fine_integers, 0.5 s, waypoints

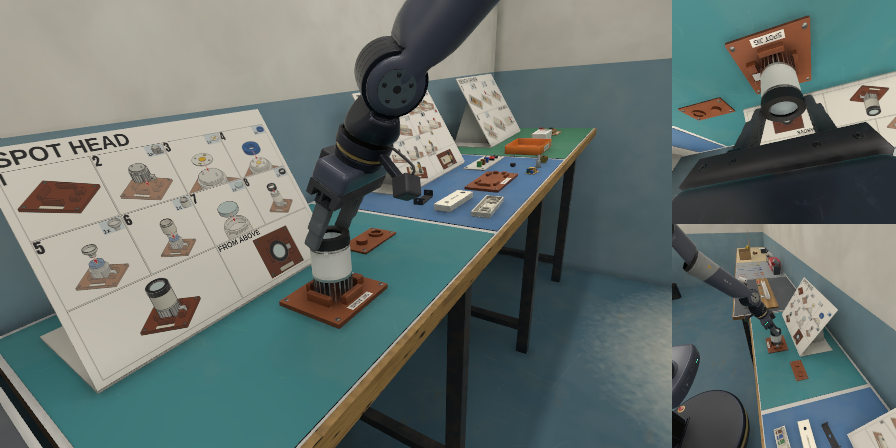R 554 202 107, 47 5 -88, -12 99 0, 58. Base. Camera 188 565 308, 65 -67 -35, -74 -67 -8
55448,20241,10667,-1554,26499,359,5849,0,0,0

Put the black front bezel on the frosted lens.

55326,20436,10499,6209,25924,-1510,4851,3,-16,5
